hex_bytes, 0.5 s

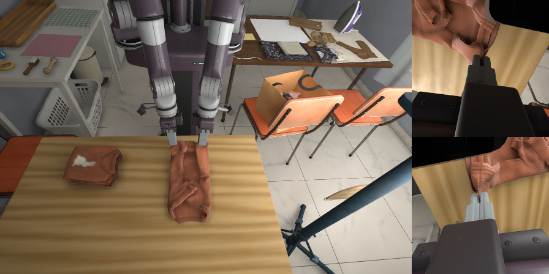R -76 633 484, 12 97 -21, 7 -22 -97, 3. L 33 632 488, -6 97 -24, -7 23 97, 4. Base. Camera 1528, 6 78 63, 100 -8 0

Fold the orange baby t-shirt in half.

8088957B67ED7F382AFE07FD7517C78127E57DFFCC800800800
